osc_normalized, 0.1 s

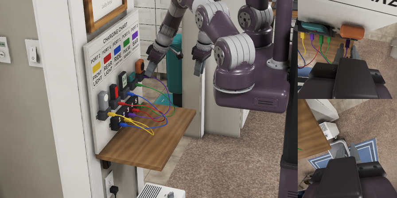R 349 -347 129, 18 -3 -98, -17 -98 0, 22. L 519 -176 182, 41 0 -91, -1 -100 0, 24. Base. Camera -161 1501 983, 34 -82 -46, -93 -36 -4

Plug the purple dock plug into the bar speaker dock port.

[-0.002, 0.000, 0.000, 0.000, 0.000, 0.000, 0.54, -0.074, 0.046, 0.045, 0.000, 0.000, 0.000, 0.50, 0.000, 0.000, 0.000]
